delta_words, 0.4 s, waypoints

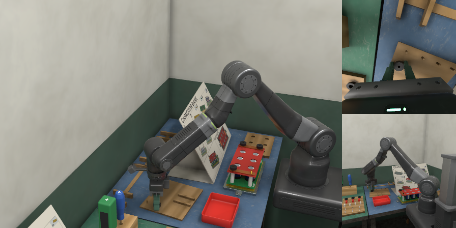R -37 964 1255, 0 100 0, -1 0 100, 26. Base. Camera 1766, 1 43 90, 100 -2 0

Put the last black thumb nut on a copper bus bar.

R right 9 up 28 away 2 ccw 6 close 26 B500500500
